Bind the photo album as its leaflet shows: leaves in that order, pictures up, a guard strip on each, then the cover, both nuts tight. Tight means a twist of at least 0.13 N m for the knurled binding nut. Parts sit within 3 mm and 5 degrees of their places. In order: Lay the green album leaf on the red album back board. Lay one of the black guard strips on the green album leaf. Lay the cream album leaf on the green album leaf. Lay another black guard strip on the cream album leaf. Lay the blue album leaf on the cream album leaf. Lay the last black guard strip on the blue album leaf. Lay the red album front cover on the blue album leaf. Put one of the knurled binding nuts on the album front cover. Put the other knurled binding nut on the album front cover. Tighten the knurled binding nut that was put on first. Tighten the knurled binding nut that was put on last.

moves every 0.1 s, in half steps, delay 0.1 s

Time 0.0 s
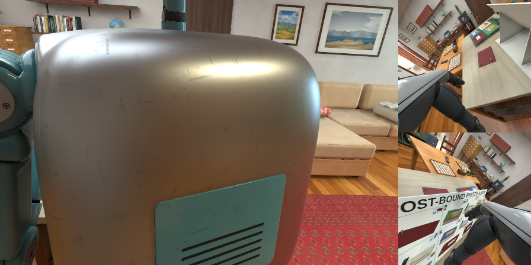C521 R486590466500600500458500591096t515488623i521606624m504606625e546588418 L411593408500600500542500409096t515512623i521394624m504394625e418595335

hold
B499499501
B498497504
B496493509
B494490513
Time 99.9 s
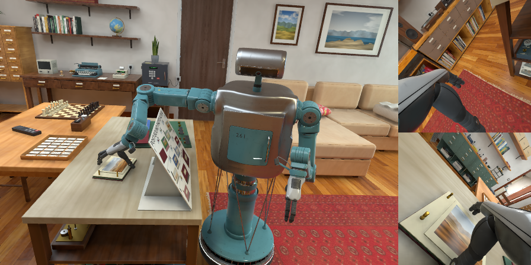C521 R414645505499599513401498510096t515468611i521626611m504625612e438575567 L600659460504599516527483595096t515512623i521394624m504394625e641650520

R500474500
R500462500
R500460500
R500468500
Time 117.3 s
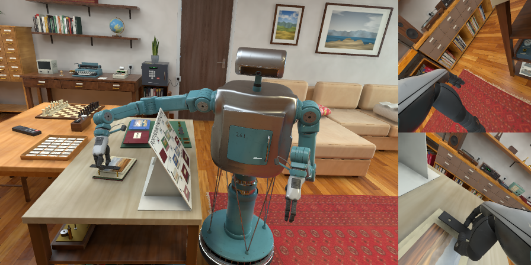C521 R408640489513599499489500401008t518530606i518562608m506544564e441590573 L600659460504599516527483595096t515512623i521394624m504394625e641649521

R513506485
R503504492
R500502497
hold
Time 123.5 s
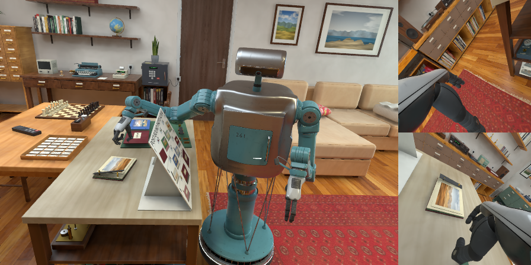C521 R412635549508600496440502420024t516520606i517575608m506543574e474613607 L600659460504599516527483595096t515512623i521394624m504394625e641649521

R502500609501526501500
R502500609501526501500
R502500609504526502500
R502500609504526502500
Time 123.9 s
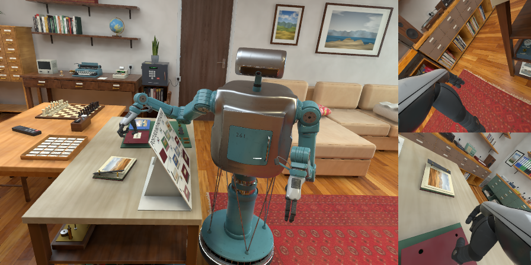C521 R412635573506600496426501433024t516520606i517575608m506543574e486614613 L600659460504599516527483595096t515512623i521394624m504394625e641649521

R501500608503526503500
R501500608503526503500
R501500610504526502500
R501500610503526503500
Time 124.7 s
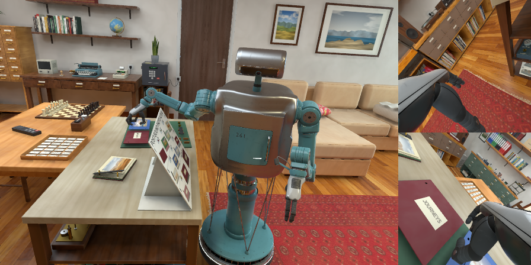C521 R412635622501600498405500468024t516520606i517575608m506543574e500608620 L600659460504599516527483595096t515512623i521394624m504394625e641649521

R501500605503526503500
R503498598503524503500
R501500575504518502500
R500500551503512500500
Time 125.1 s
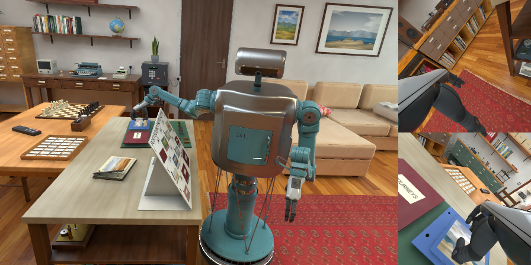C521 R412635640500600499402499483024t516520606i517575608m506543574e499605622 L600659460504599516527483595096t515512623i521394624m504394625e641649521

R499500525501506501500
hold
R500500500
hold
hold
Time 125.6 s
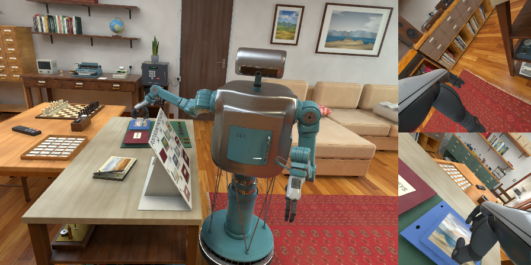C521 R412635645499600500401499486024t516520606i517575608m506543574e499604622 L600659460504599516527483595096t515512623i521394624m504394625e641649521

Rt500499502i499502501m500500501
Rt501490510i499515505m499504513
Rt501474514i501535506m498527535
Rt500459507i503544499m498565537
Rt497458493i506537493m499578519
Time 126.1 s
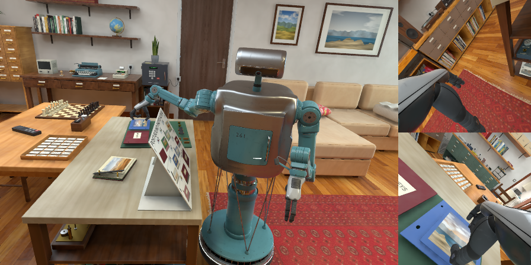C521 R412635645499600500401499486062t517502619i516601615m505557602e499604622 L600659460504599516527483595096t515512623i521394624m504394625e641649521

Rt496470487i504521493m500555500
Rt498485489m500524494
Rt501495495m500510495
Rt501498498
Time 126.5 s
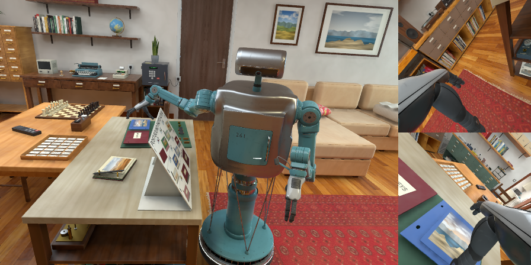C521 R412635645499600500401499486096t514464607i521630607m504627610e499604622 L600659460504599516527483595096t515512623i521394624m504394625e641649521

R499508501t501505505i500493505m500497504
R497520503m500496504
R496532501i500494505m500495504
R496538501i501500500m500499500
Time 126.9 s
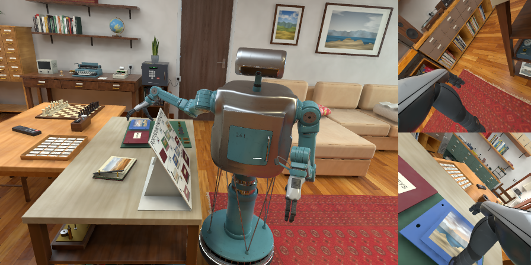C521 R412639645499600500401499486096t515469612i521623612m504625613e498605621 L600659460504599516527483595096t515512623i521394624m504394625e641649521

R497536500t500505502i500497502m500497501
R500532500t500500499i500499501m500499501
R501522501t500502501i500497502
R501510501t500509505i500493503m500496501
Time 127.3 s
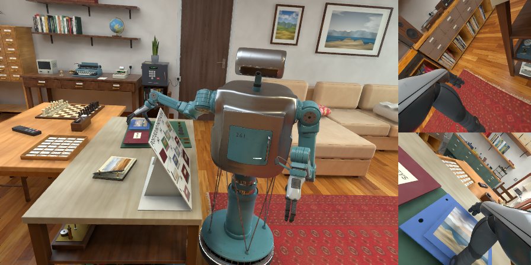C521 R411645645499600500401499486096t515471612i521622614m504623614e498608620 L600659460504599516527483595096t515512623i521394624m504394625e641649521

Rt500509505m500496501
R499502499t500503502i500498501m500498501
hold
Rt500503501i500497502m500500501
Rt500505503i500495503m500498502
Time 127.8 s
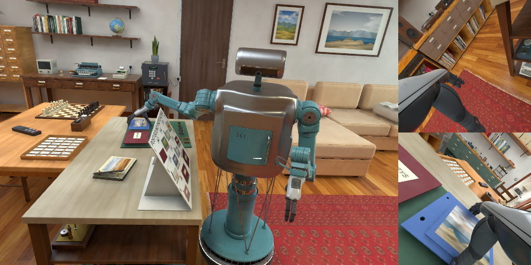C521 R411645645499600500401499486096t515474615i521619615m504620615e498608620 L600659460504599516527483595096t515512623i521394624m504394625e641649521

Rt500506503m500497502
Rt500506503i500494503m500497502
hold
R500500500t501507503i500494503m500498501
hold
R499498501i500493504m500498501
R500496500
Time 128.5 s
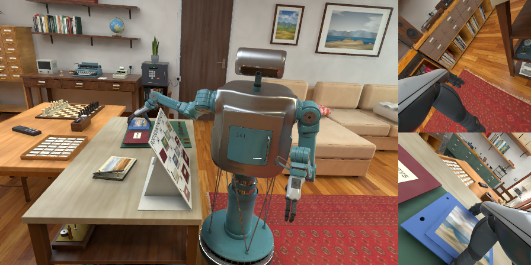C521 R411645645499600500401499486096t516476616i521618616m504617618e498608620 L600659460504599516527483595096t515512623i521394624m504394625e641649521

R500488500
R500480500
R500470500
R500462500
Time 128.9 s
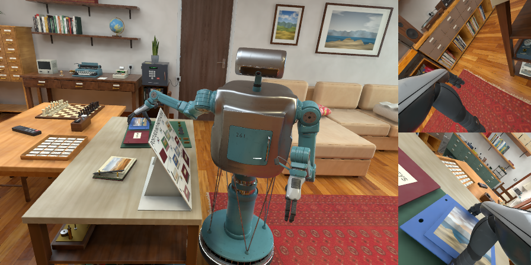C521 R411642645499600500401499486096t516477616i521618617m504617618e498607621 L600659460504599516527483595096t515512623i521394624m504394625e641649521

R500464500
R500472500t499504502m500498501
R500484500
hold
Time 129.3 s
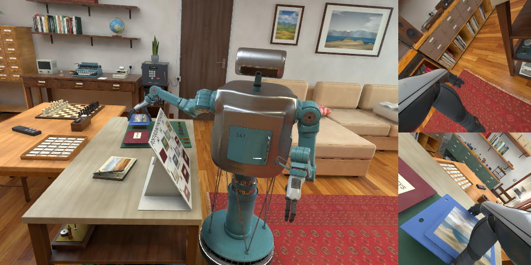C521 R411636645499600500401499486096t516477616i521618617m504617619e498604622 L600659460504599516527483595096t515512623i521394624m504394625e641649521

hold
hold
R500512500
R500524500e498518491
R500532500
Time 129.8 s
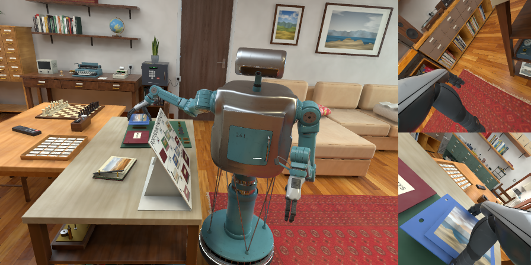C521 R411636645499600500401499486096t515476616i521618617m504617619e498604622 L600659460504599516527483595096t515512623i521394624m504394625e641649521

R500532500
R500530500
R500526500
R500516500
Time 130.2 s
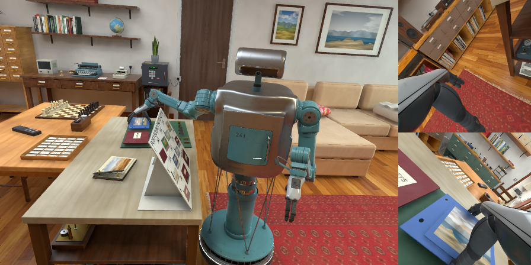C521 R411643645499600500401499486096t515476616i521618617m504617619e498608620 L600659460504599516527483595096t515512623i521394624m504394625e641649521

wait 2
Rt498503501i499495502
Rt500501500i500498500m500499500
Rt500499500i500501500m500501500
Rt499498499i500501499m500501499
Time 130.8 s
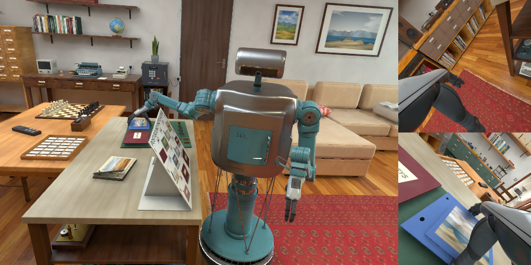C521 R411645646499600500401499486096t515477616i521619616m504617619e498608620 L600659460504599516527483595096t515512623i521394624m504394625e641649521

Rt497497498i500501499m500502498
Rt500497498i500502498m500503498
Rt500494496i500505496m500506496
Rt502494496i500505496m500506495
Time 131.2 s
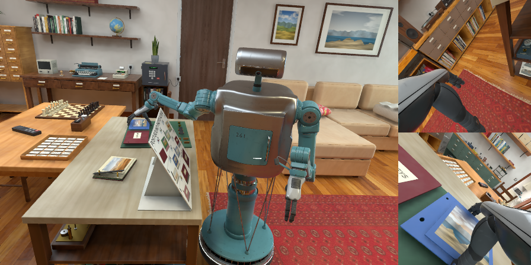C521 R411645645499600500401499486096t514473614i521621614m504620617e498608620 L600659460504599516527483595096t515512623i521394624m504394625e641649521

Rt501496497
hold
R500498500
R500482500
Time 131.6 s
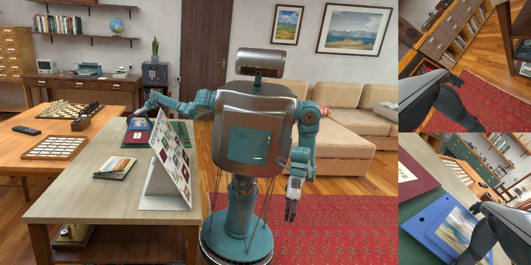C521 R411645646499600500401499486096t515468611i521625611m504625612e498608620 L600659460504599516527483595096t515512623i521394624m504394625e641649521

R500466494
R500456473500492500500
R501458448500484500500
R499472419500478500500
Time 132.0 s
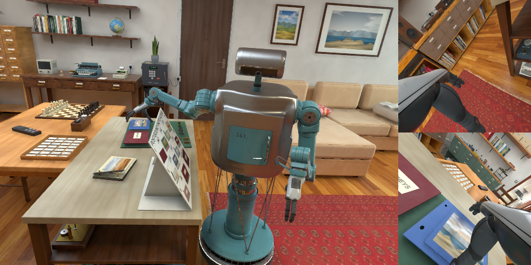C521 R411637640499600500402499481096t515468611i521625611m504625612e499606621 L600659460504599516527483595096t515512623i521394624m504394625e641649521

R499490401499474499500
R499498392499470499500
R499498392500470500500
R499498392500470500500
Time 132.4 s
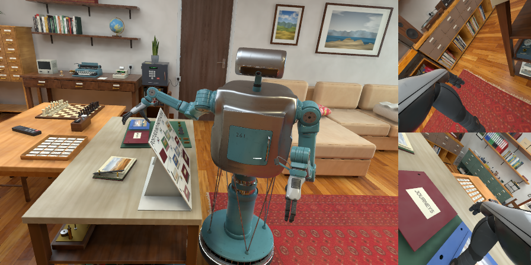C521 R411635621499600500407499464096t515468611i521625611m504625612e500608620 L600659460504599516527483595096t515512623i521394624m504394625e641649521

R501500391499470499500
R501498391499470499500
R499498392500470500500
R499498392499470501500e468514483
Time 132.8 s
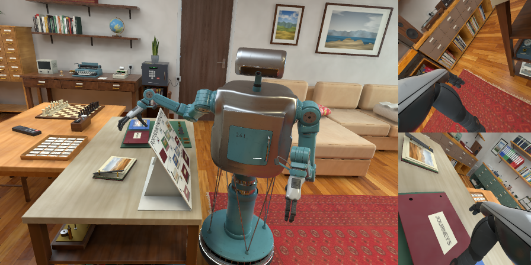C521 R412635595499600501418500442096t515468611i521625611m504625612e496611618 L600659460504599516527483595096t515512623i521394624m504394625e641649521

R499498392497470500500
R499498392499472499500
R499498392500472500500
R499498392500470500500
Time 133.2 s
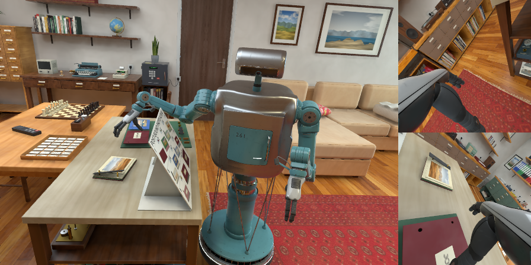C521 R412634575499600500430500428096t515468611i521625611m504625612e490613615 L600659460504599516527483595096t515512623i521394624m504394625e641649521

R499498392499470499500
R499498392499470499500
R499498392499470501500
R499498392499470501500
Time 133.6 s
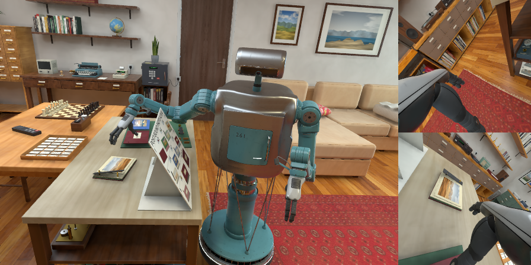C521 R412634550499600500450500413096t515468611i521625611m504625612e476612608 L600659460504599516527483595096t515512623i521394624m504394625e641649521

R499496392499470499500
R499498392499472499500
R499498392500472500500
R501498394499470501500
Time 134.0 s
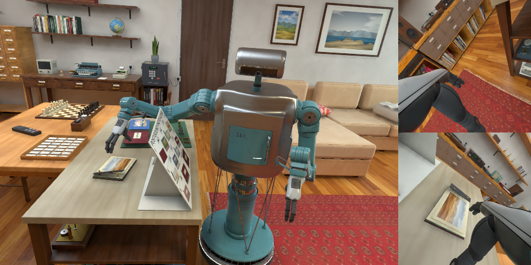C521 R412633527500600500470500405096t515468611i521625611m504625612e462609599 L600659460504599516527483595096t515512623i521394624m504394625e641649521

R501496394499470501500
R499498392499470501500
R499498392499472499500
R499498395499472499500
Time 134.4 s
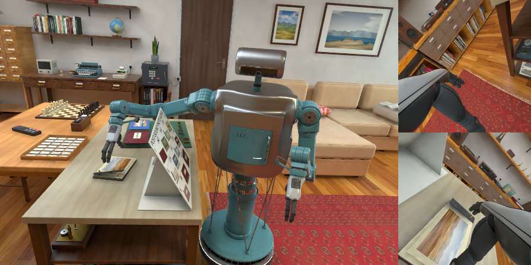C521 R412633507500600501489500401096t515468611i521625611m504625612e453603590 L600659460504599516527483595096t515512623i521394624m504394625e641649521

R500496402499474501500e449430435
R501498426499480501500e464432452
R499500452497486500500e476450462
R500500476
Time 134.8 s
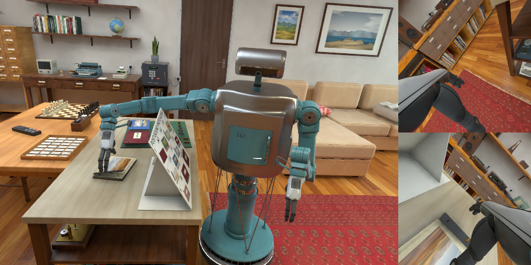C521 R412633489500600501506501400096t515468611i521625611m504626612e442589576 L600659460504599516527483595096t515512623i521394624m504394625e641649521

R500500492
hold
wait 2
Rt500501500i500499501m500499501
Rt500504504i498495505m500480505
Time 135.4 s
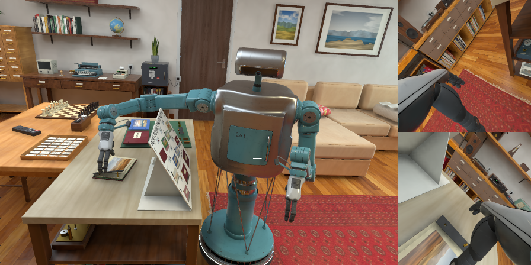C521 R412633487500600500507500400096t515468611i521625611m504625612e441587574 L600659460504599516527483595096t515512623i521394624m504394625e641649521

Rt501510508i496488509m500444498
Rt499516510i495482511m501431477
Rt500515508i496485508m502444459
Rt501511505m502473466
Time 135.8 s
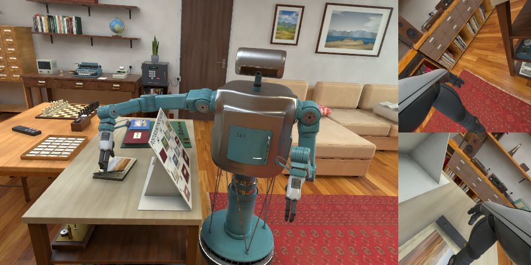C521 R412633487500600500507500400096t515477618i517615620m504570609e441587574 L600659460504599516527483595096t515512623i521394624m504394625e641649521

Rt500505502
hold
Rm500500498
Rt500510502i500495502m500500499
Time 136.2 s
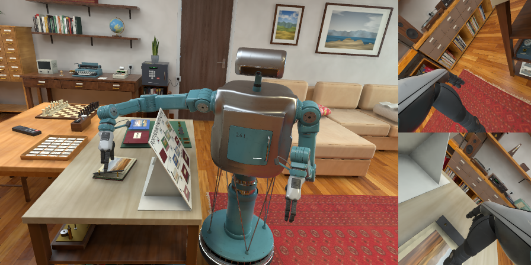C521 R412633487500600500507500400072t515488623i515606624m506544575e441587574 L600659460504599516527483595096t515512623i521394624m504394625e641649521

Rt500516502i500489502
Rt500515499i500489501
Rt500510495i500488497
Rt500509488i500490491
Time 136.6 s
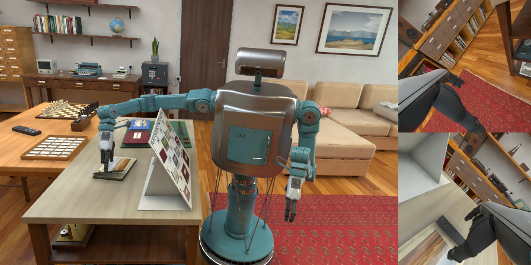C521 R412633487500600500507500400050t515504624i515593626m506544574e441587574 L600659460504599516527483595096t515512623i521394624m504394625e641649521

Rt501510484i500488484
Rt501509487i501489485
Rt500506493i501490491
Ri501497497
